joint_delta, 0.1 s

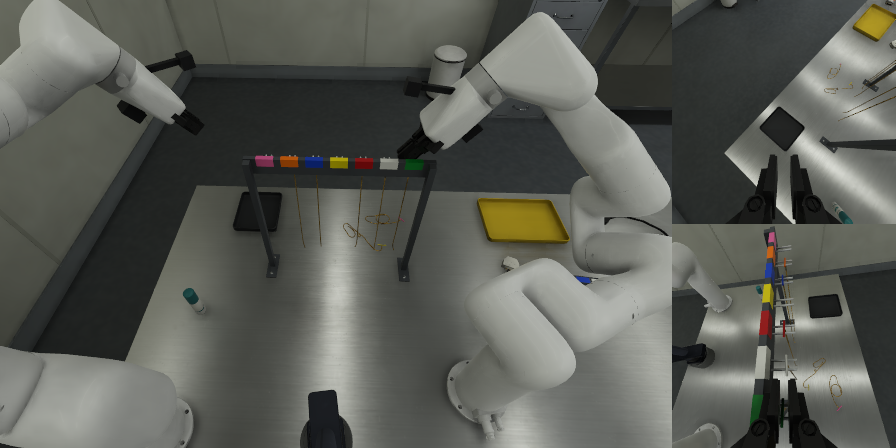R joints -71 94 133 121 -46 93 -14, 421 -213 377, -2 66 -75, 98 -15 -15, 8. L joints 12 -8 -11 109 28 62 -66, 566 231 378, 28 -44 -85, -85 -53 0, 13. Camera -85 -9 802, 62 -7 -78, -11 -99 0

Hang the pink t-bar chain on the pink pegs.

R506490504486505503499501
